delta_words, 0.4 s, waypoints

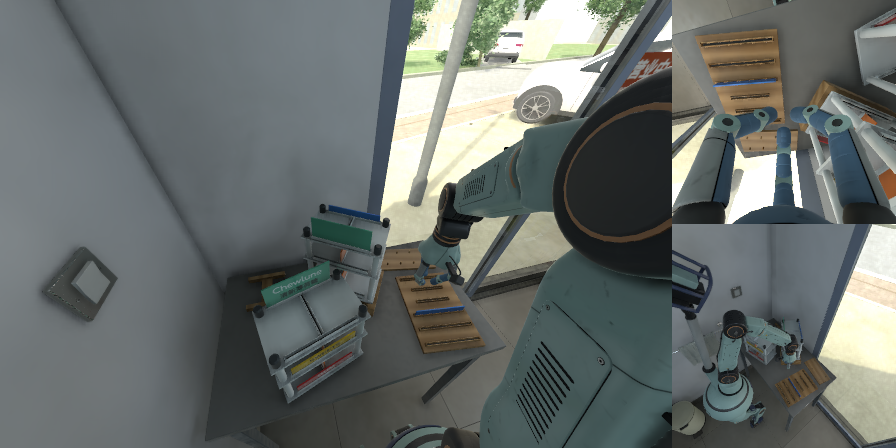R 250 510 371, -2 100 0, -88 -1 47, 19, tips 0 -18 146, 15 8 146, -16 9 146. Base. Camera 747, 0 65 76, 100 0 0

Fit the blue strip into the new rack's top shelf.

R right 58 down 57 away 12 cw 34 tipright 1 open 1i500500500m501500500
